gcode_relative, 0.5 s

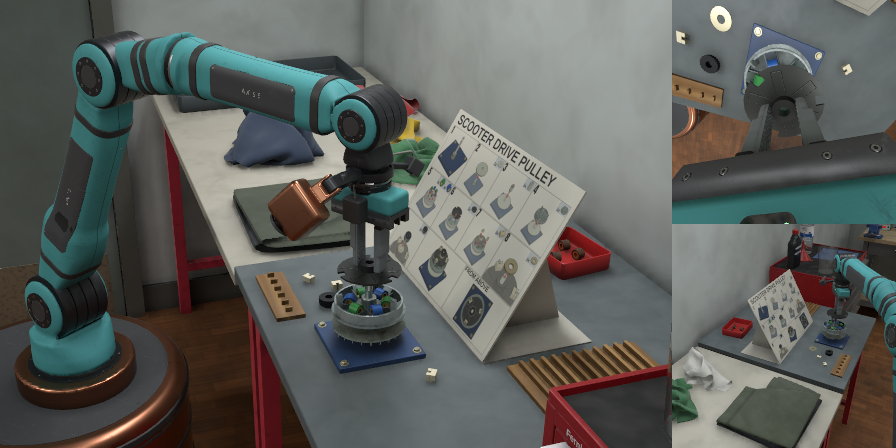R 770 -373 153, 1 -1 -100, 86 -50 1, 30. Base. Camera 943 -1605 786, -16 89 -42, 98 17 -1

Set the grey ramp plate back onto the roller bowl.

G91 G1 X-0.9 Y2.7 Z-9.7 A0.0 B0.0 C0.0 S0.6
